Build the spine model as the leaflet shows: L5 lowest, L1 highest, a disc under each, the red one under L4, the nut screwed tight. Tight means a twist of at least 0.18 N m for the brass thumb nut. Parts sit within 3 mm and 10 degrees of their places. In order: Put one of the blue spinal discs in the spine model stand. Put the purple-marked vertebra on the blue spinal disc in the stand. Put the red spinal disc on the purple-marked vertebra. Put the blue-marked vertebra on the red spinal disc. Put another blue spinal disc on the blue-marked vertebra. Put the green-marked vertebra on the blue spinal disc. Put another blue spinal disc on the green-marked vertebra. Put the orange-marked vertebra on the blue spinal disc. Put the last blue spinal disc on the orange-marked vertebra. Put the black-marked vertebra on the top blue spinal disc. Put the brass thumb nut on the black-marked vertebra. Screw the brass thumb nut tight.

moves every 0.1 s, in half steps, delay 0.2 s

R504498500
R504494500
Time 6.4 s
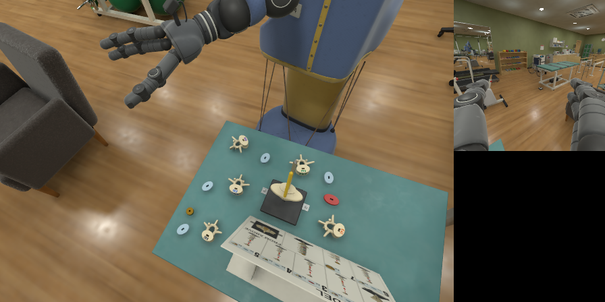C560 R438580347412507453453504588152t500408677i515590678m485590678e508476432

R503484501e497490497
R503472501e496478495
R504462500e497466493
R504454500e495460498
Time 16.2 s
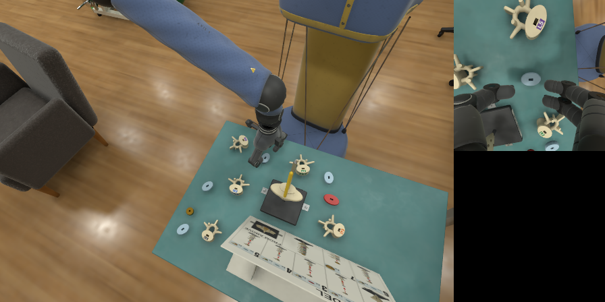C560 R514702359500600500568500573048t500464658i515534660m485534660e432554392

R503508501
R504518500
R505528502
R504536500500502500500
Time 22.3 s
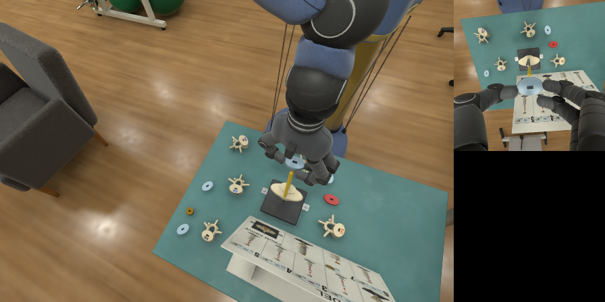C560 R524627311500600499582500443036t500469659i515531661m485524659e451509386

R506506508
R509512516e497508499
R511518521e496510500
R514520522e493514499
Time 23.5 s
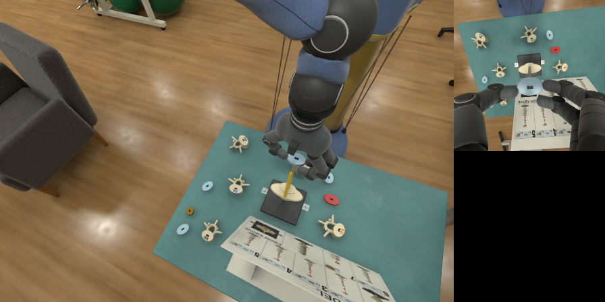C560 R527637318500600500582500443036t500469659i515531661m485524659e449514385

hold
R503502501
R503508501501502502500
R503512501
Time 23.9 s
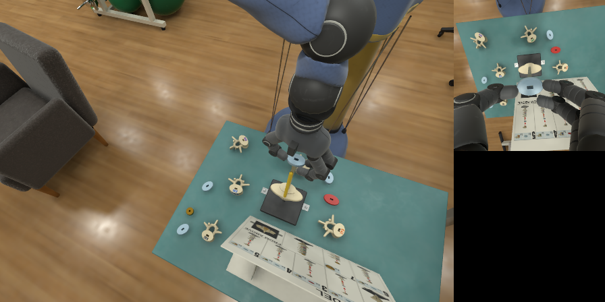C560 R527638318500600500582500443036t500469659i515531661m485524659e449514385

R504512500
R503508501
R503508501
hold
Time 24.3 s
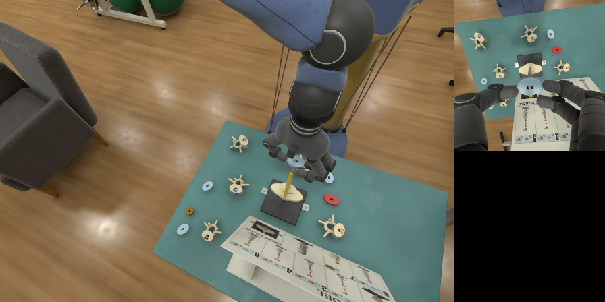C560 R527640318499600500582501442036t500469659i515531661m485524659e449516384

hold
hold
R503504501t500505499i500492497
R503512501499500503500t500504499m500501500
R503518501493500505500i500493497
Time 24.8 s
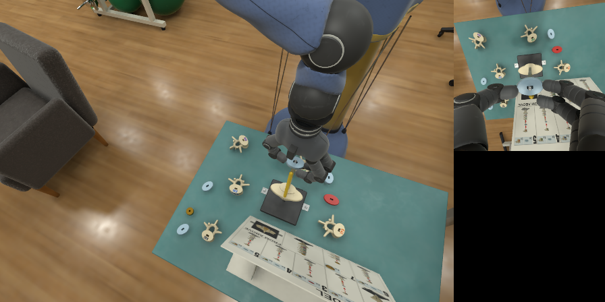C560 R526641318499600500582501442036t500469659i515531661m485524659e449517384

R504520500487500510500t500503499m500502501
R505522502483500511500i500494498e508498494
R505524502479500513500
R503524503477500516500
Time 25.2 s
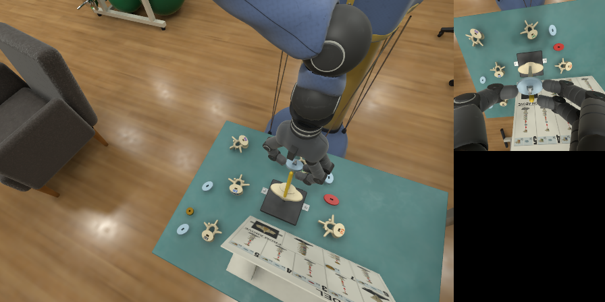C560 R526645318496600496581501442037t500469659i515531660m485525659e450518382

R503524503475500517500
R503524503475500517500t500503499
R503526503475500517500
R503528503475500517500
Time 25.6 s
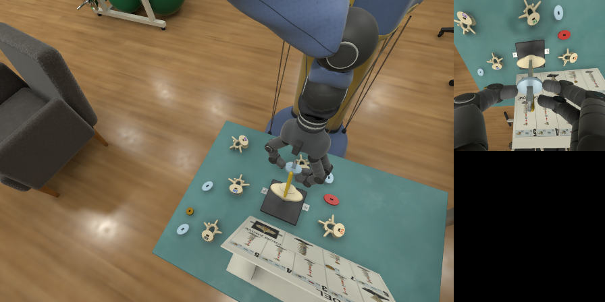C560 R526651318485597480581500442037t500469659i515531660m485526659e454518380

R504530505475498517500
R502540504481498512500e534524473
R503552503490500507500e520538476
R501560502e509550481
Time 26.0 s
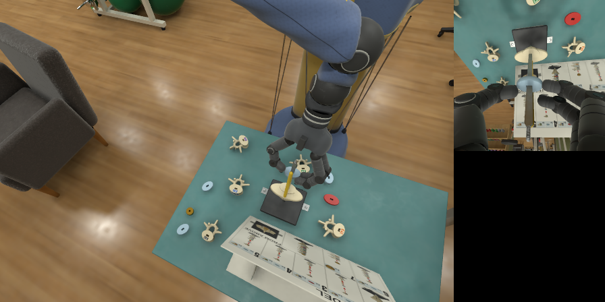C560 R526656318474589462582499442036t500469659i515530660m485526659e462520374

R501564502e505552485
R502564504e502552488
R502562504
R501558502
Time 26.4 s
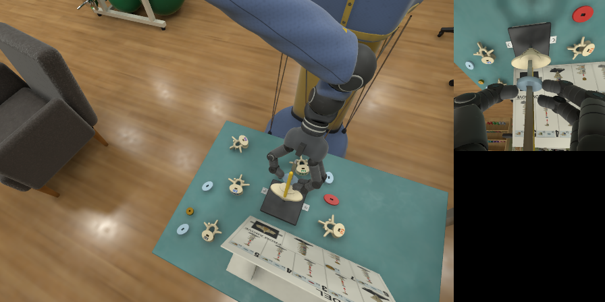C560 R527669318472587459582498442036t500469659i515530660m485526659e466529369

R501550502
R501534502
R502522504
hold
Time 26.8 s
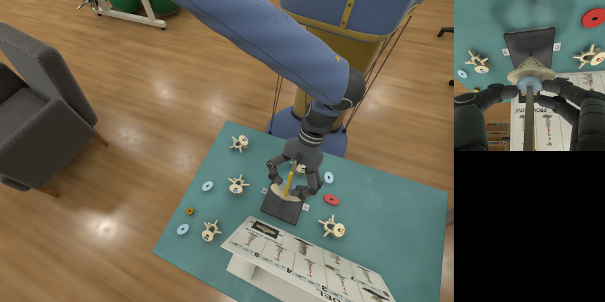C560 R527681318472587458582499442036t500469659i515530660m485526659e467539367

Ri500496500
hold
hold
Rt500501499i500498500
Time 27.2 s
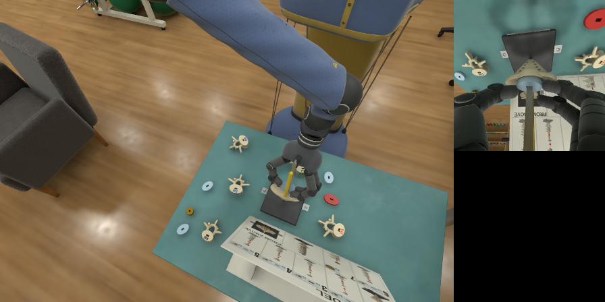C560 R527684318472586458582498442036t500469659i515530659m485526659e466541367

R501504502t500499500i500499500
Rt500498500i500501500m500502500
R502502504t500497500i500503500m500503500
R504492509t500496501i500504502m500505500e506494498
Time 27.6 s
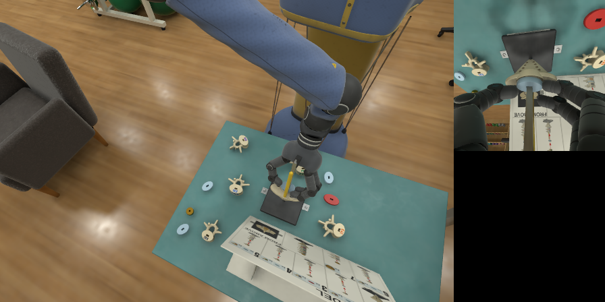C560 R527684317472587458582498442037t500469659i515530659m485526659e466541367

R509480516t500494503i500508509m500510505e503480501
R515468524t500494504i500507509
R519464533t500496503i500502503m500506504
R527466554m500503502
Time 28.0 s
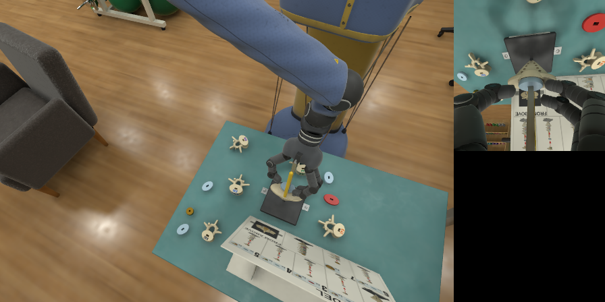C560 R527682320472587458582498442050t500463661i515538665m485534662e467539367

R531474574500502500500e522484491
R509488587500510500500e524484490
R480500591500520500500t500500501e535462490
R452512588502528499500e523470497
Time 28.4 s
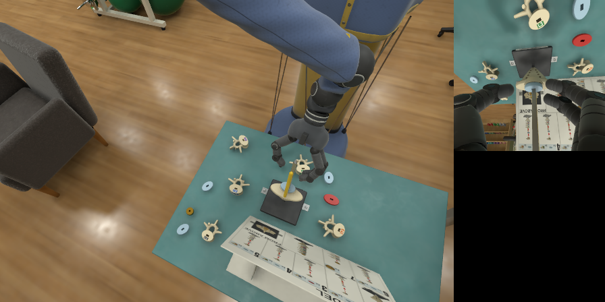C560 R532676333472587458581498441055t500461663i515538666m485538665e470535366

R435516582502532499500e488494507
R427520579502532499500e462514514
R424520578502532499500e461518516
R427522579502534499500e458520518
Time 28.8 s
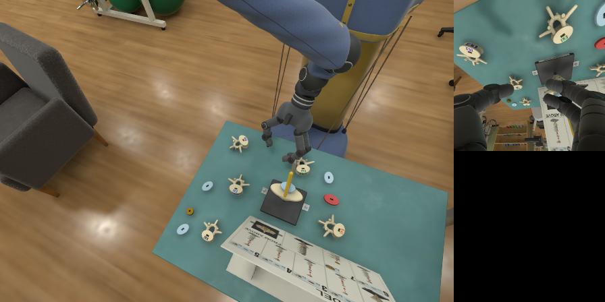C560 R520679351466587464568496426055t500461664i515538666m485538665e473530365

R429522578500534500500e454524520
R430524575500532500500e451524523
R432530570500530500500
R442542557501524502500
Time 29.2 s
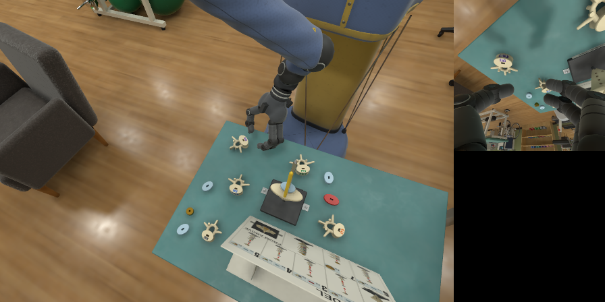C560 R504684368460587473548495412055t500461664i515538666m485538665e465534369

R453552542501518502500
R473548522
R489532509500504500500
R498514501
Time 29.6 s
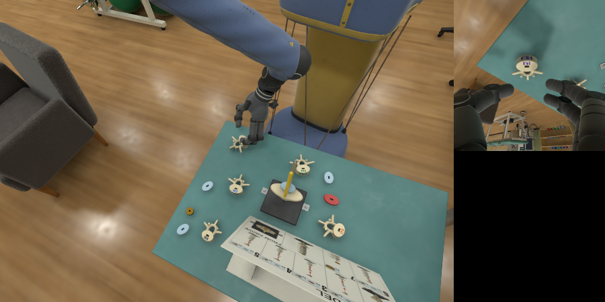C560 R491694379456587480533495406055t500461664i515538666m485538665e456542373

hold
R503498501
hold
R503500501
R504506500
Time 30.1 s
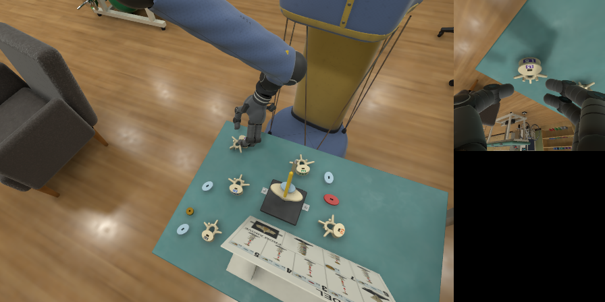C560 R491697379456588480533495406055t500461664i515538666m485538665e454547374

R504516500e503516497
R504528500500498500500e500526496
R503536501
R503538501
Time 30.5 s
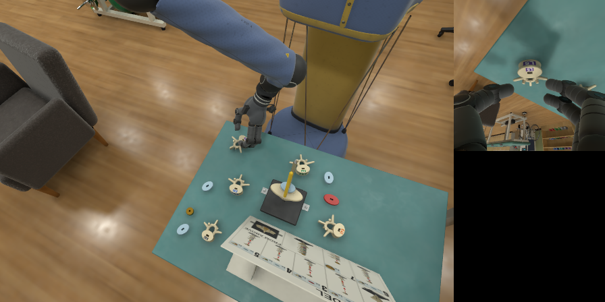C560 R491700379456587480533495406055t500461664i515538666m485538665e455549373

R503534501
R503526501
R503516501
R503506501
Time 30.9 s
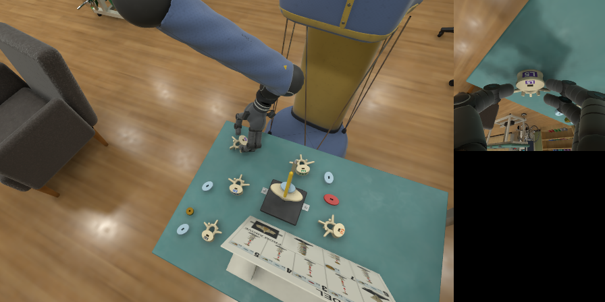C560 R491708379456588480533495406055t500461664i515538666m485538665e455556373

hold
hold
R503502501t500508495i500492495m500492495
R503504501501498502500t500512494i500488494m500488494
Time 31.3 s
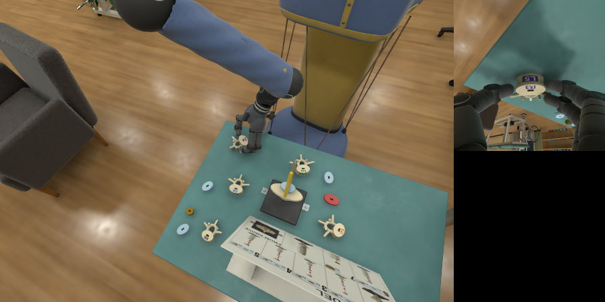C560 R491709379456588480533495406055t500461664i515538666m485538665e454559373

R503506501501500502500i500489496m500489496
R502506499t500495503i500503501m500493499
R502506499500500500500m500495500
Rm500495500
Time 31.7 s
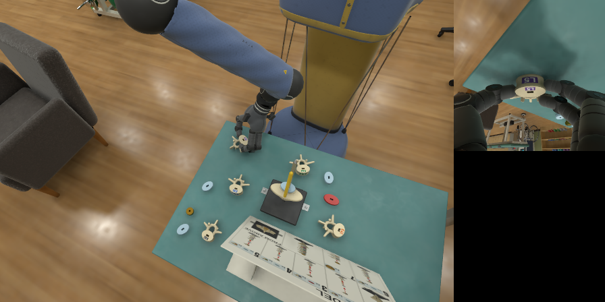C560 R491711379456587480534495406042t500466660i515534662m485527660e455560373

Rt500502498i500500499m500499500
Rt500507496i500496499m500498499
Rt500511495i500493498m500496498
R503498501i500493498m500494498
